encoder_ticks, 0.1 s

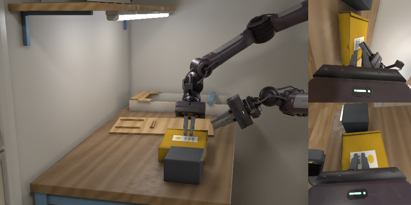R joints 68 10 -107 38 -33 39 -141, 596 10 77, -2 71 -71, 100 5 2, 10. L joints 14 13 -74 89 65 -43 -72, 500 7 115, 86 5 -50, 50 3 87, 12. Torso joints 906. Base. Camera 431 1343 509, 21 -95 -23, -98 -21 0
2816,2167,833,2484,1675,2492,438,10,2211,2192,1200,3059,2787,1558,1229,12,906,0,0,2048

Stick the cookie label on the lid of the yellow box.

2819,2143,820,2440,1676,2519,441,43,2211,2192,1200,3059,2787,1558,1229,12,906,0,0,2048
